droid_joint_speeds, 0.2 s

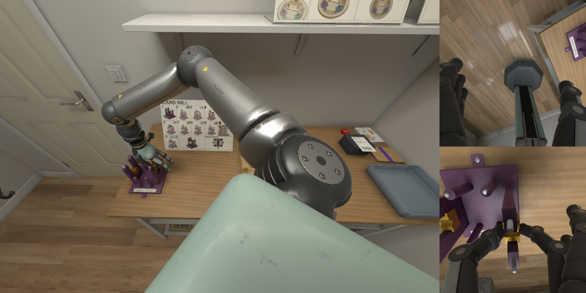R joints 104 26 -123 85 -66 15 -67, 584 -198 128, -3 -2 -100, -81 -58 4, 15, tips 0 -18 145, 23 78 145, 0 14 146, -23 78 145. L joints 132 21 -129 83 -75 41 -126, 595 192 372, 0 0 -100, 0 -100 0, 126, tips 0 76 145, 23 -74 147, 0 -74 147, -23 -74 147. Torso joints 817. Base. Head -54 48. Camera 103 -64 702, 39 -54 -75, -81 -59 0

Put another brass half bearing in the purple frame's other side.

[-0.23, -0.04, -0.05, -0.12, 0.15, -0.14, -0.03, 1.00, 0.000, 0.000, 0.000, 0.000, 0.000, 0.000, 0.000, 0.000, 0.000, 0.000, 0.000, 0.000, 0.00, 0.00, 0.00, 0.01, 0.00, 0.00, 0.00, 0.00, 0.000, 0.000, 0.000, 0.000, 0.000, 0.000, 0.000, 0.000, 0.000, 0.000, 0.000, 0.000, 0.000, 0.000, 0.000, 0.00, 0.00, 0.00]
